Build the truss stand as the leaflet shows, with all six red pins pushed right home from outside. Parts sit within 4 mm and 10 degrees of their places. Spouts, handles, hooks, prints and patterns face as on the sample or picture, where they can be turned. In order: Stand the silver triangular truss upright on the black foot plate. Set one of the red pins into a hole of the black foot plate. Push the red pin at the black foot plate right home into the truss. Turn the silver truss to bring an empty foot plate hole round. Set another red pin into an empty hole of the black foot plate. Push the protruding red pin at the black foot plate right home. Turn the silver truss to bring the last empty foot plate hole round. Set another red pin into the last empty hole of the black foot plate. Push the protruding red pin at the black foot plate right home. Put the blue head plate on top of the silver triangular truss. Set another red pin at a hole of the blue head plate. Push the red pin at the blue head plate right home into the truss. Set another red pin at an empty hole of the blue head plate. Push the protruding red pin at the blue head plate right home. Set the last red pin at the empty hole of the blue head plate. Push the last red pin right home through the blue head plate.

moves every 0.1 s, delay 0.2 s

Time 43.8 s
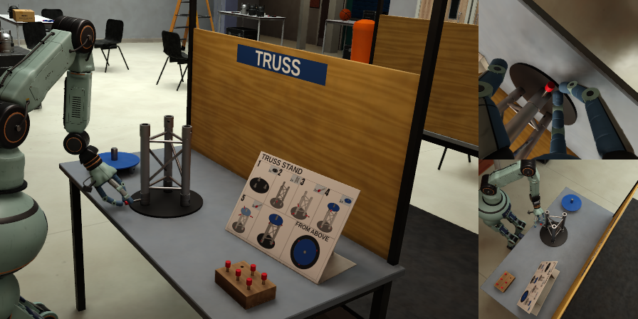C519 R408685649557582501450534580059t500408639i508505647m491505647e375546643

R477491498489496499500t500495498
R481493502484494499500t500495497
R487497506480492500500t500494497
R492500509476491501500t500495497
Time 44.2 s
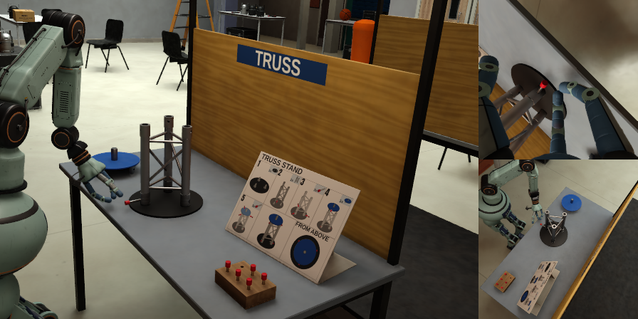C519 R399682647558581495447542574063t500401637i508505647m491505647e368544644

R496502511474491502500t500495497
R498503513473491504500t500494496
R500503514472491506500t500495496
R501503514471490507500t500494495
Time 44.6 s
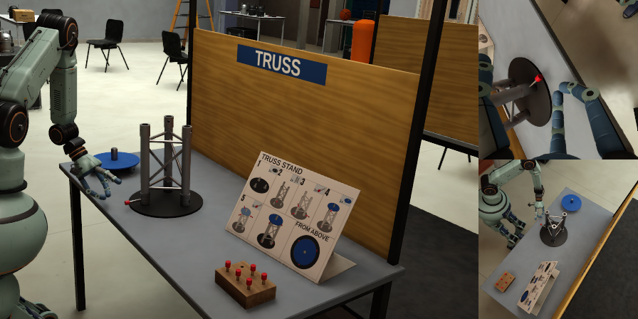C519 R396681651558576472437564544068t500394632i508505647m491505647e363550649

R502502514471489509500t500493494
R503500514471489511500t500495495
R505498512472489513500t500497497
R506498510474489516500
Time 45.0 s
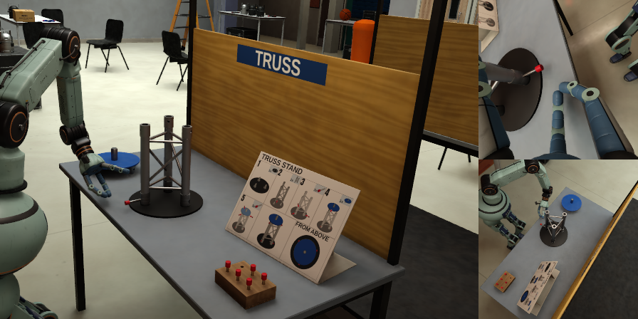C519 R396682656555568452426567510073t500387626i508505647m491505647e363558654

R507496508477488519500
R509495506478487522500
R510494504480487524500
R511494501482489524500
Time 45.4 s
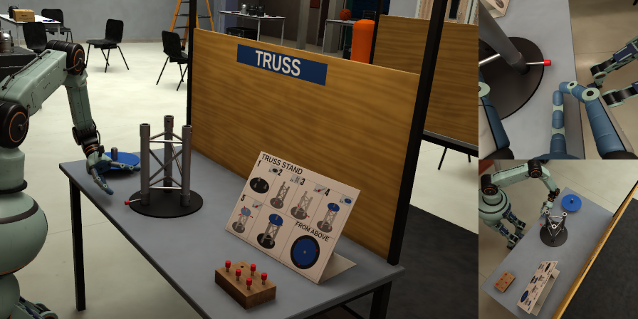C519 R399680661548559435413539470075t500384624i508505647m491505647e366569657

R511494500484490522500
R511494499487492519500
R509496498491494514500
R507498498495496509500
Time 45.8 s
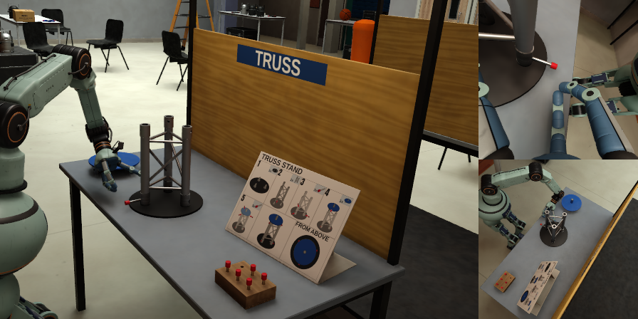C519 R403678661540557428412502453075t500384624i508505647m491505647e370571657

R503499499497498504500
R501499500499500501500
R500500500
hold
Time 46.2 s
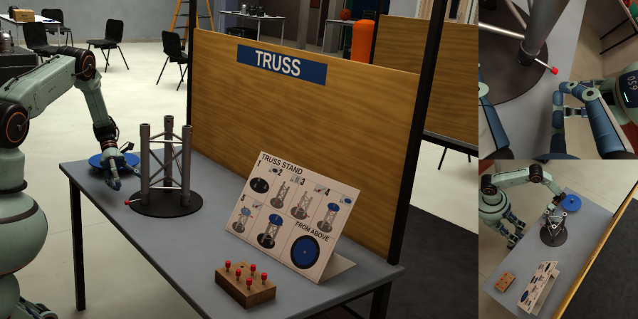C519 R405676660536556425416484448075t500384623i508505647m491505647e373571656

hold
R501503496500499500500t500502502
R504506491
R507510486500498500500t500501501
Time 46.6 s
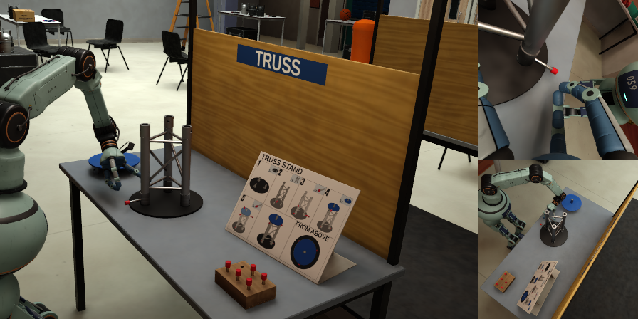C519 R405677660536556425416484448075t500384624i508505647m491505647e373571656

R508513482500497500500
R508513482
R508512485
R508510488
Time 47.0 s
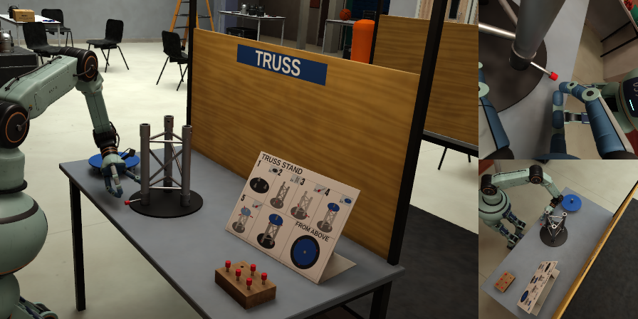C519 R409682653538556426418484445074t500385625i508505647m491505647e376572656

R507509489
R505506492
R503504495
hold
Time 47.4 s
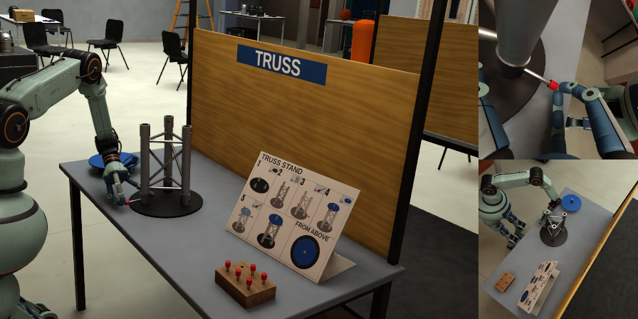C519 R411685648538556426418484445074t500385625i508505647m491505647e378573655

hold
hold
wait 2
R502499501499499501500t500538522i495497500m505497500
R503499502499498501500
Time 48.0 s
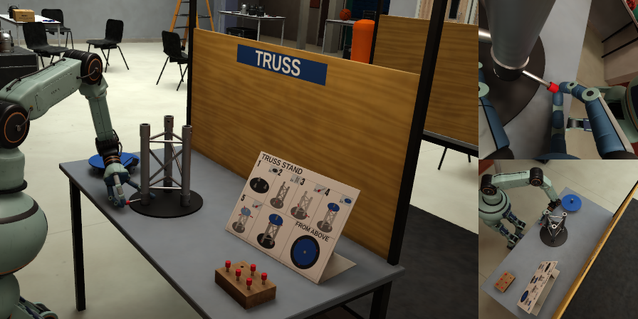C519 R412686647538556426418484445074t500385625i508505647m491505647e379573655

Ri499499500
Rt500521509i492493495m508494495
Rt500529510i479483483m522484483
R499499498t500543510i467476468m533477467
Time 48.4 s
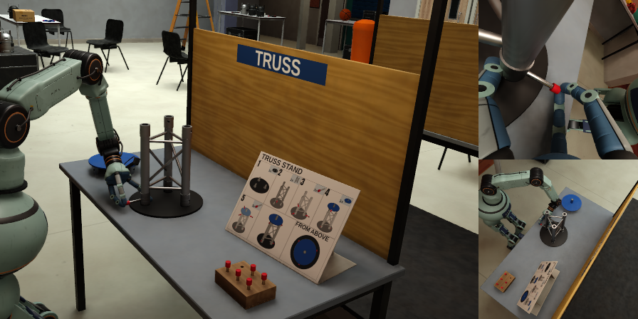C519 R413686648539556427419483444061t500406640i507509649m492507649e379574655

R501499499500499500500t500554509i462473456m539474455
R502500500500498500500t500553509i464476460m539478458
R501499500500498500500t500550507i467482464m537484463
R501499501501497500500t500543504i468485466m536487465
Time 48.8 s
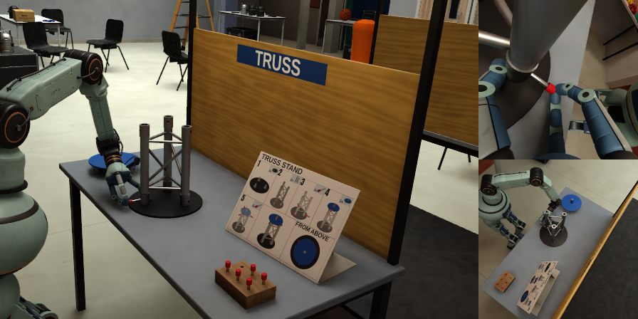C519 R414686649541556428420483442045t500420645i503498644m493495644e379573655

R503499502501497500500t500542503m535486464
R503499502501498500500t500541503i469484466
R502499502500498501500i470484465m534486464
R503499503500497501500t500539502
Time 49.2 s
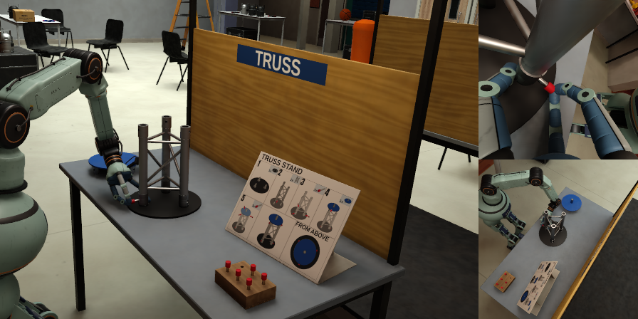C519 R416686649544557430423484439041t500426646i503499644m493496645e379572655

R504499503500496501500i471484466m533485465
R503498502500497501500i471484466m531486465
R501499502i472485467m531486466
R500499502i473486468m530487467
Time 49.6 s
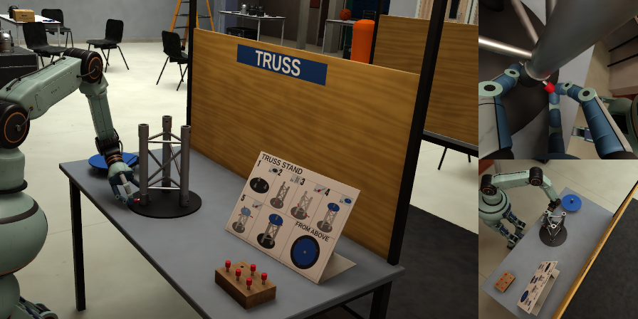C519 R417686650546558432426483435038t500431648i504497642m494495643e379572654

R500499501500500500500i473486469m529487468
R499499501i474487470m528487469
hold
Rt500492499i497501498m505502497
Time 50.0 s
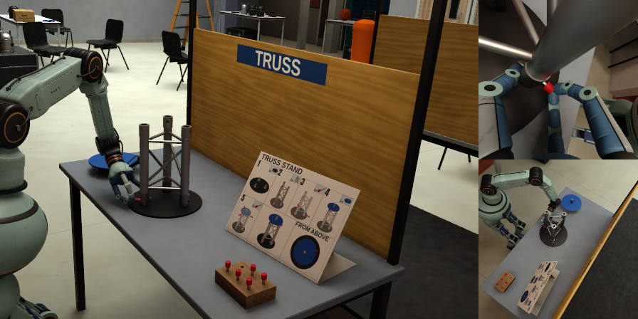C519 R418686650547558433427483434039t500431648i504496641m494494641e379572654

Rt500500503i509509507m492511506
Rt500505504i508509506m493511506
Rt500508505i506507505m495509505
Rt500503503i501503502m499503502
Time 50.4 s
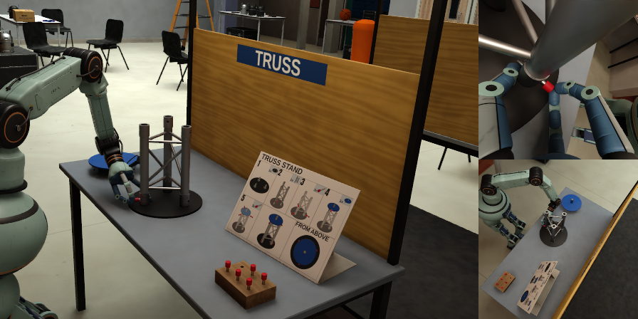C519 R417685651546558433426483435045t500428649i510503645m490501645e379572654

Rt500496500m501501500
Rt500483494
Rt500472487i499500500m501500500
Ri499499500m501500500
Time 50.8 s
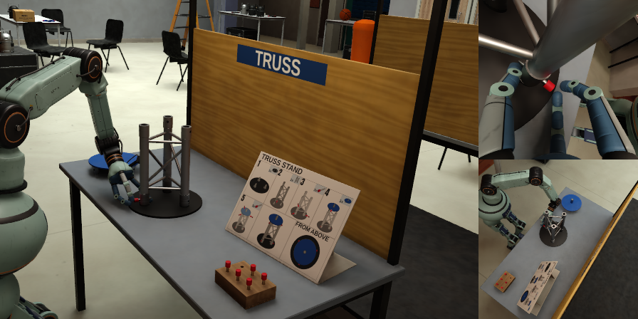C519 R417685651546558433426483435051t500423650i511506647m489505647e379572654

Rt500495497i499499500m501500500
Rt500510505i499500500m501500500
Rt500512506i499500500m501500500
Ri498500500m501500500
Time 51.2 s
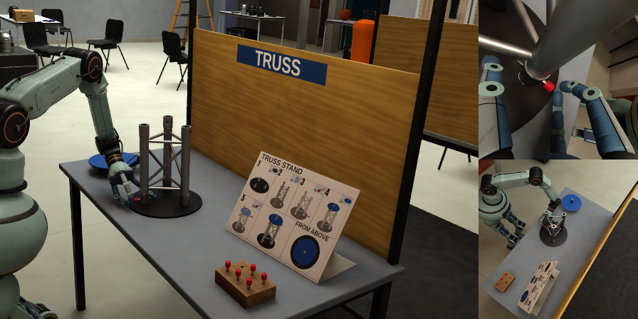C519 R417685650546558433426483435062t500405641i510505647m490505647e379572654

R501500501m501500500
R502501505500503500500
R502502507500504499500
R501501504500503499500
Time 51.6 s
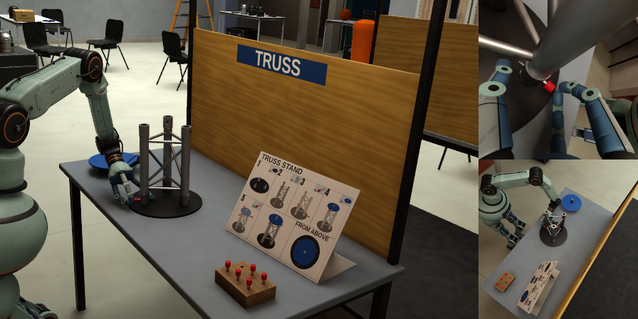C519 R418685651545558432425483436054t500415646i508505647m491505647e379573654

R500500501500501500500
Rt500498499
Rt500499500
hold
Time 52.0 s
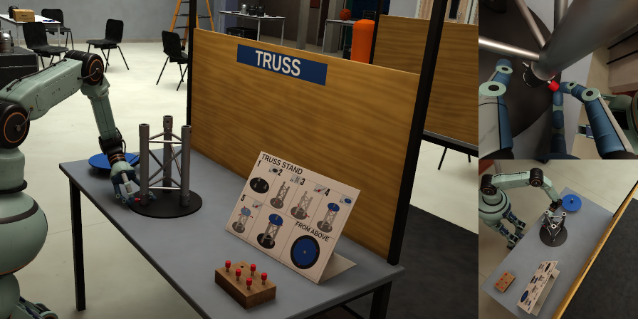C519 R418686652544557431423483438054t500414646i508505647m491505647e380574655

Rt500501501
Rt500497499
Rt500494497
R501501500t500509501i495497500m505498500
R503501500
R503501499m505497500
R502502499t500514500
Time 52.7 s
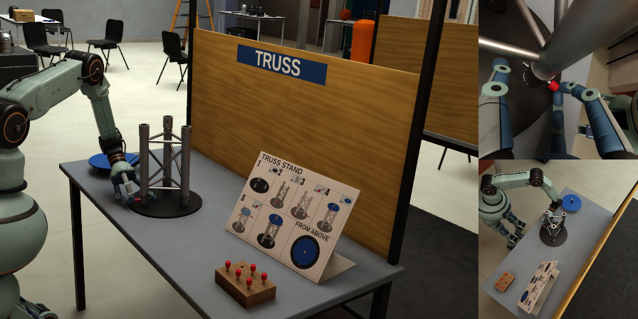C519 R418686652544557431423483438055t500412645i508505647m492505647e380574655

Rt500517500i497497498
Rt500517500
Rt500514500m503499498
Rt500507500
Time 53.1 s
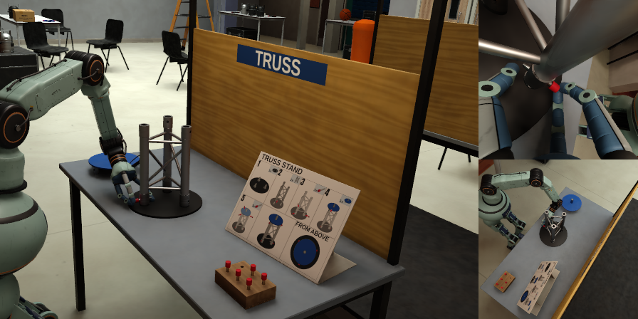C519 R419686652544557431423483438039t500433647i506505648m493503648e380574655

R501500500500499501500t500512500i488491492m512494493
R502500500499497501500t500524499i475483481m525486482
R504500500499496502500t500537495i465477465m536479466
R504499500499495503500t500542492i462475457m540477458
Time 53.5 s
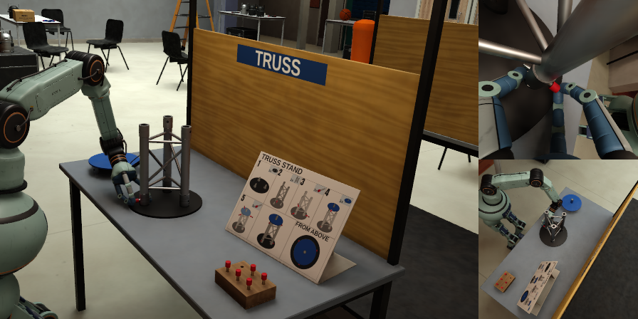C519 R419686652544557431424483437034t500439646i505506648m494503648e380574655

R504499500498495503500t500541492i463476459m540478458
R503499499499496502500t500540491i465477460m540480458
R502499499499497501500i466477460m539479458
R502500499499498501500i467477460m538479458
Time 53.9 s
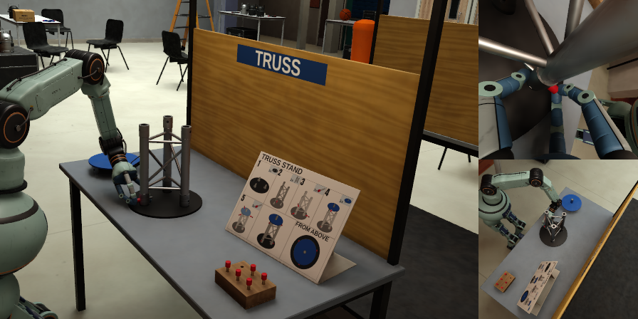C519 R420686652546558433429479433028t500444646i502504646m493500647e380573654

hold
Ri468477460m537479458
Ri469478460m536479458
hold
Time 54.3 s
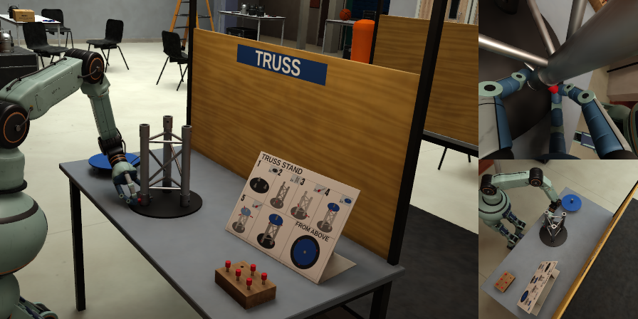C519 R421686652548558434431478431028t500444646i502503646m493500647e380572654

Ri470478461m535479459
Rt500534493i471479466m534481464
Rt500488500i501497497m503496496
Rt500482498i510502502m493502501
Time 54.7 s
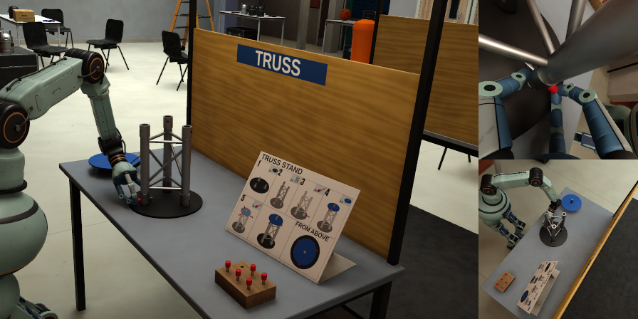C519 R421686652548558434431479431028t500444646i502503644m493500646e380572654

Rt500480497i509502502m493504502
Rt500478495i506502502m495505502
Rt500482495m500502501
Rt500488498i500501501m503499500
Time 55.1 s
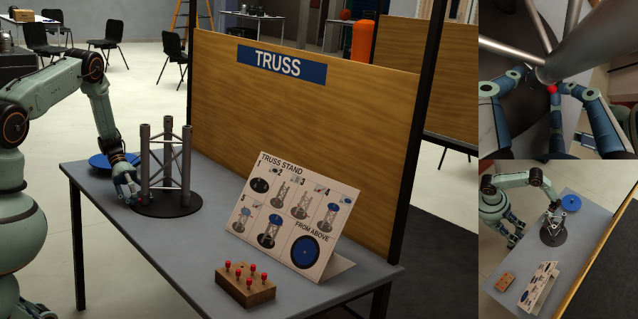C519 R421686652548558434431479431042t500433645i509504645m489501646e380572654

Rt500496501i499500501m504497499
Rt500504504
Rt500507505
Rt500508506
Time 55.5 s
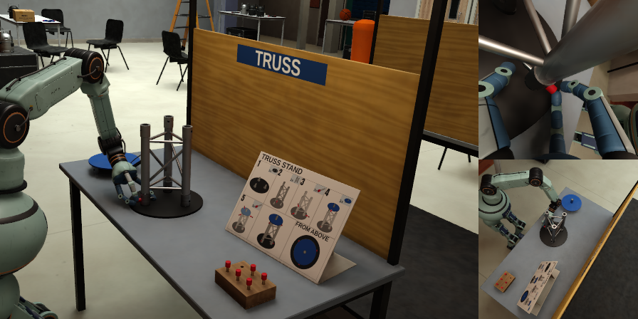C519 R421685652548558434431479431050t500422644i510505647m490502647e380572654

Rt500504504i499500500m502499500
Rt500497501m503498500
Rt500492497m504498499
Rt500488492m505497498
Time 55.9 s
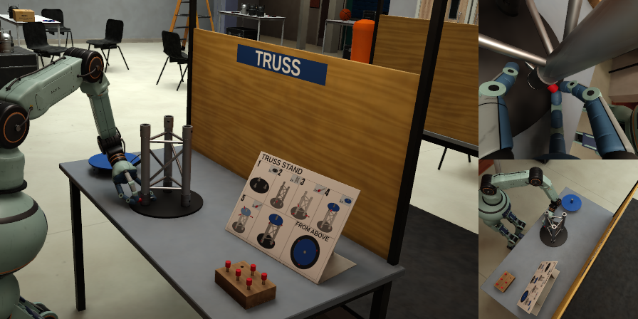C519 R421685653549558435431480430047t500425649i509505647m491502647e380572654

Rt500496494m504497497
Rt500497493m502498497
Rt500500495m500500498
Rt500495496m497501499
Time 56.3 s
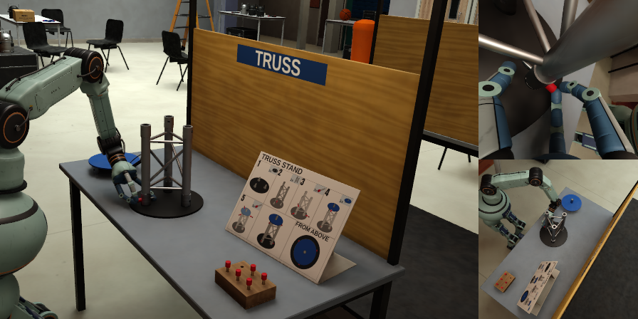C519 R421685652548558435431480431047t500421645i509505647m494499646e380572654

R500501501499501501500t500524505i495497500m499504502
R502502502500505499500t500525506m498505503
R503503502501507498500m498504502
Rt500512501i498499499
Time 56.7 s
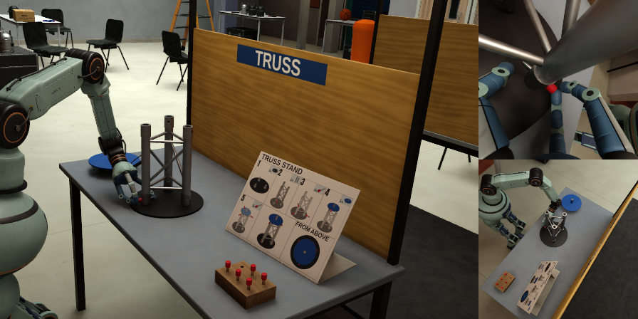C519 R421686652547558434430479432046t500423642i508505647m493501645e380573654

Rt500504500i494496496m503499498
Rt500513500i482488488m515492491
Rt500527496i470481474m528485478
R501500499499497502500t500540491i461476458m536480464
R502500498499495503500
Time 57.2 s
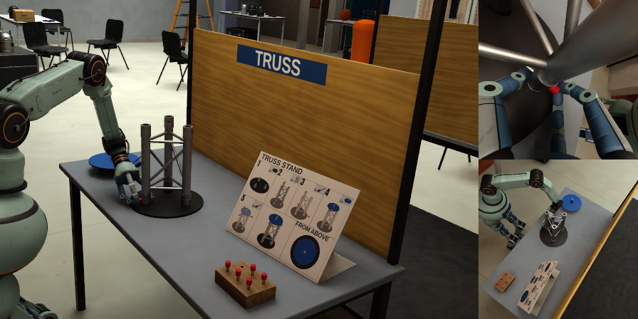C519 R422686653545558432426481436031t500444646i505505648m494503646e382574654

R502499498499495503500t500539491i464476459m535480464
R502499498499496502500m535481464
R501500498499497501500i466476460m534481464
Ri467477460
